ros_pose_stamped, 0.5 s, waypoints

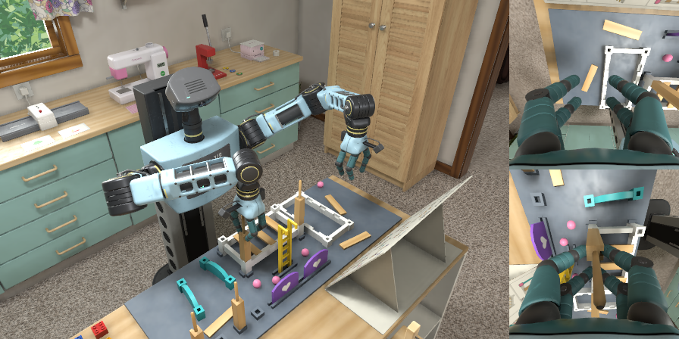R 439 -94 165, -3 0 -100, -100 1 3, 15, tips 19 -15 130, 19 16 131, -19 5 131, -19 -5 131. L 485 297 201, 0 0 -100, 3 -100 0, 39, tips 19 28 131, 19 -27 131, -19 -27 131, -19 27 131. Base. Camera 1069 -591 923, -63 53 -57, 66 75 -4
right_pose: {position: {x: 0.4391, y: -0.0943, z: 0.1652}, orientation: {x: 0.702, y: -0.712, z: -0.012, w: 0.012}}
right_gripper: {position: 0.0147}
right_thumb: {thumb_x: 0.0186, thumb_y: -0.0147, thumb_z: 0.1300}
right_index: {index_x: 0.0186, index_y: 0.0162, index_z: 0.1309}
right_middle: {middle_x: -0.0186, middle_y: 0.0051, middle_z: 0.1307}
right_ring: {ring_x: -0.0186, ring_y: -0.0046, ring_z: 0.1309}
left_pose: {position: {x: 0.4848, y: 0.2967, z: 0.2013}, orientation: {x: -1.000, y: -0.014, z: -0.001, w: 0.000}}
left_gripper: {position: 0.0388}
left_thumb: {thumb_x: 0.0186, thumb_y: 0.0276, thumb_z: 0.1315}
left_index: {index_x: 0.0186, index_y: -0.0275, index_z: 0.1312}
left_middle: {middle_x: -0.0186, middle_y: -0.0273, middle_z: 0.1309}
left_ring: {ring_x: -0.0186, ring_y: 0.0271, ring_z: 0.1314}
base: {forward: 0.0000, left: 0.0000, turn_left: 0.000}

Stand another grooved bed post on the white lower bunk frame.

right_pose: {position: {x: 0.4392, y: -0.0949, z: 0.1654}, orientation: {x: 0.702, y: -0.712, z: -0.012, w: 0.012}}
right_gripper: {position: 0.0172}
right_thumb: {thumb_x: 0.0185, thumb_y: -0.0171, thumb_z: 0.1301}
right_index: {index_x: 0.0186, index_y: 0.0182, index_z: 0.1308}
right_middle: {middle_x: -0.0186, middle_y: 0.0073, middle_z: 0.1307}
right_ring: {ring_x: -0.0186, ring_y: -0.0068, ring_z: 0.1310}
left_pose: {position: {x: 0.4846, y: 0.2964, z: 0.2017}, orientation: {x: -1.000, y: -0.014, z: -0.001, w: 0.000}}
left_thumb: {thumb_x: 0.0185, thumb_y: 0.0274, thumb_z: 0.1308}
left_index: {index_x: 0.0186, index_y: -0.0273, index_z: 0.1312}
left_middle: {middle_x: -0.0186, middle_y: -0.0271, middle_z: 0.1309}
left_ring: {ring_x: -0.0186, ring_y: 0.0270, ring_z: 0.1308}
base: {forward: 0.0002, left: 0.0000, turn_left: 0.000}
